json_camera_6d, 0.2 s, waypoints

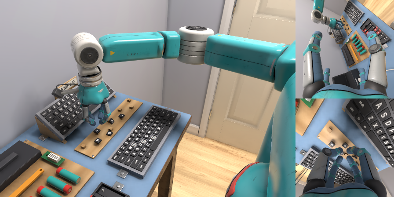R -149 59 667, -2 82 57, 45 -51 74, 18, tips 0 -16 123, 15 0 123, 0 15 123, -16 0 123. L -218 119 241, 11 -5 99, 89 46 -8, 126, tips 0 73 123, 73 0 123, 0 -73 123, -73 0 123. Base. Camera 501, 2 -82 -58
{"right": {"position": [-0.149, 0.059, 0.667], "rotation": [-0.894, -0.269, 0.358, 0.447, -0.505, 0.738], "gripper": 0.018, "thumb": [0.000, -0.016, 0.123], "index": [0.015, 0.000, 0.123], "middle": [0.000, 0.015, 0.123], "ring": [-0.016, 0.000, 0.123]}, "left": {"position": [-0.218, 0.119, 0.241], "rotation": [0.448, -0.889, -0.095, 0.887, 0.455, -0.077], "gripper": 0.126, "thumb": [0.000, 0.073, 0.123], "index": [0.073, 0.000, 0.123], "middle": [0.000, -0.073, 0.123], "ring": [-0.073, 0.000, 0.123]}, "base": [0.000, 0.000, 0.000]}

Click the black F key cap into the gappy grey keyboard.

{"right": {"position": [-0.154, 0.082, 0.683], "rotation": [-0.889, -0.272, 0.368, 0.457, -0.508, 0.730], "gripper": 0.018, "thumb": [0.000, -0.016, 0.123], "index": [0.015, 0.000, 0.123], "middle": [0.000, 0.015, 0.123], "ring": [-0.016, 0.000, 0.123]}, "left": {"position": [-0.217, 0.119, 0.241], "rotation": [0.449, -0.889, -0.095, 0.887, 0.456, -0.076], "gripper": 0.126, "thumb": [0.000, 0.073, 0.123], "index": [0.073, 0.000, 0.123], "middle": [0.000, -0.073, 0.123], "ring": [-0.073, 0.000, 0.123]}, "base": [0.000, 0.000, 0.000]}
